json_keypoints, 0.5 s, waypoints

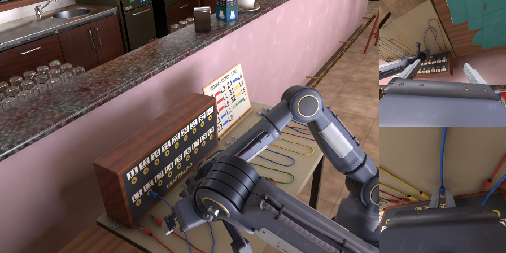R 551 54 31, 56 -14 -82, 24 97 -1, 13. L 312 332 326, 53 -28 -80, 47 88 0, 110. Base. Camera 3 719 832, 53 -68 -51, -81 -57 -8
{"right": {"points": [484.3, 70.7, 129.2, 547.1, 37.9, 30.9, 554.8, 69.4, 30.8]}, "left": {"points": [248.6, 365.8, 422.0, 342.5, 389.3, 325.8, 281.9, 274.3, 326.4]}, "base": [0.0, 0.0, 0.000]}

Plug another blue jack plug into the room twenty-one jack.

{"right": {"points": [511.9, 23.2, 269.4, 580.6, 12.6, 171.1, 580.9, 32.6, 171.1]}, "left": {"points": [248.4, 365.4, 422.1, 342.3, 388.9, 326.0, 281.7, 273.9, 326.5]}, "base": [0.1, 0.0, 0.000]}
